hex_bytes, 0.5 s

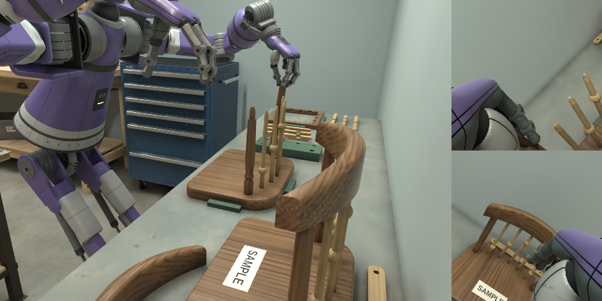R -78 80 583, 0 100 0, 93 0 -36, 96, tips 15 -12 123, 21 106 124, 4 106 125, -13 107 122. L 176 164 1053, 0 100 0, -81 0 59, 5, tips 15 -36 124, 23 -53 125, 6 -59 126, -10 -38 58. Base. Camera 448, 1 35 94, 100 -2 0

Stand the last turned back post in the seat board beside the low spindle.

8008008008008008000008008008008008008008008008008008008007FA83F80485E7D3801FFF800800800800800800800800800800800800800800800
